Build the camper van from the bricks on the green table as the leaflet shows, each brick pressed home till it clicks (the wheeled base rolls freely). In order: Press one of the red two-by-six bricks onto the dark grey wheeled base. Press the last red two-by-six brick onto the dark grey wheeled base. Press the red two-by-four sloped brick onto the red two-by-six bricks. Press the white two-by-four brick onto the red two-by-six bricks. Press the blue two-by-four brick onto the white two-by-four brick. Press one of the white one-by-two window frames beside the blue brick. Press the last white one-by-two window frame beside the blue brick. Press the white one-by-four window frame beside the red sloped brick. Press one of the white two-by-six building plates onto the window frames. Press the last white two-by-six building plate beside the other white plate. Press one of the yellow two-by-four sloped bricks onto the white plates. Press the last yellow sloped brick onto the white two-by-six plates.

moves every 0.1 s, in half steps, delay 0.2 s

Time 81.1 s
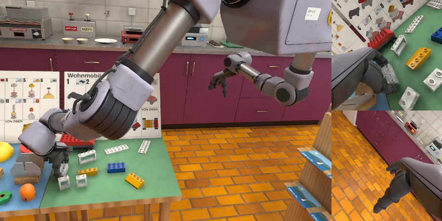C524 R577611560500600500448500586096t515488623i526605624m505606625r484606622l460602603e621571466 L416643424500600500512500401058t515492625i524419626m505419625r489460563l473462557e473552361

L499466502t504459490r500500497l500500498
L498452510r500499497l500500498
L496446523
L490452546500498500500r500499498l500499498
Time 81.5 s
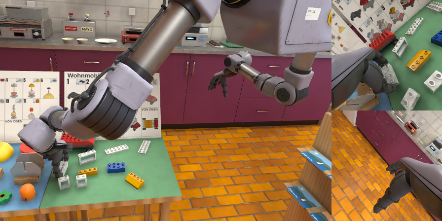C524 R577611560500600500448500586096t515488623i526605624m505606625r484606622l460602603e621571466 L416638424500600500512500401057t514491625i524419625m505419625r489460560l473462555e472549357

L485462568
L483466587
L481470590500498500500t505459490r500499499l500499498
L481480590500496500500
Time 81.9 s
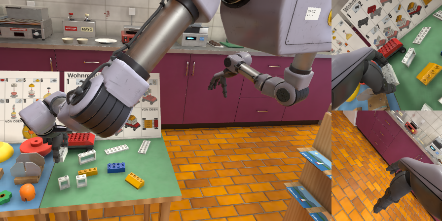C524 R577611560500600500448500586096t515488623i526605624m505606625r484606622l460602603e621571466 L413628435500600500513500401057t514491624i524419625m505419625r488459557l473461553e471551363

L482492588
L486500579
L487502562500498500500
L491510540
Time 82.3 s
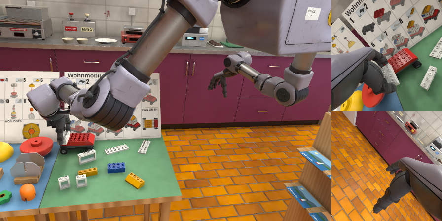C524 R577611560500600500448500586096t515488623i526605624m505606625r484606622l460602603e621571465 L409625455501600500514500401057t515491624i524419625m505419625r488458556l472460551e471557383

L496516524
L500512511
hold
hold
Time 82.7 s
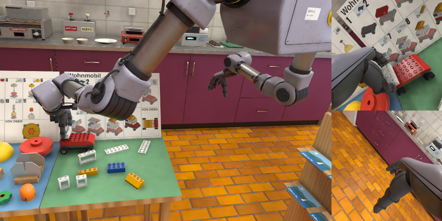C524 R577611560500600500448500586096t515488623i526605624m505606625r484606622l460602603e621571465 L408627463501600500515500401057t515491624i524419625m505419625r488458556l472460551e471558392

hold
hold
L494502499499498502500
L488504497
L492504499
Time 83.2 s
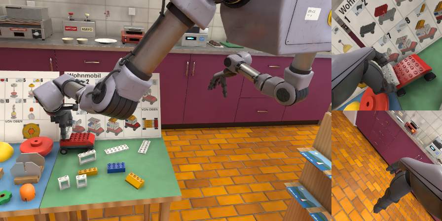C524 R577611560500600500448500586096t515488623i526605624m505606625r484606622l460602603e621571466 L407628463500600500516500401057t515491624i524419625m505419625r488458556l472460551e471558392

hold
L500504500
L500506500
L500506500
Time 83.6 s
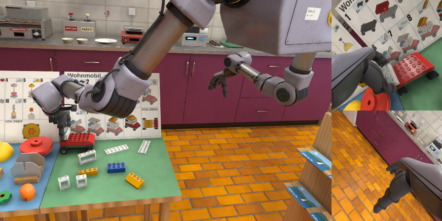C524 R577611560500600500448500586096t515488623i526605624m505606625r484606622l460602603e621571466 L406629462500600500516500401057t515491624i524419625m505419625r488458556l472460551e470558393

L501506498
L502504496
L502502496
L502502496
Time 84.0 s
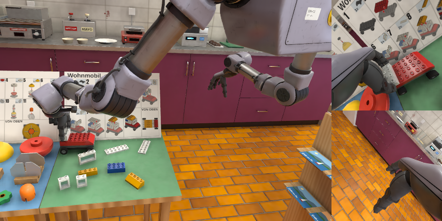C524 R577611560500600500448500586096t515488623i526605624m505606625r484606622l460602603e621571466 L406629462500600500516500401057t515491624i524419625m505419625r488458556l472460551e470558393

hold
L499502502
L499502508
hold
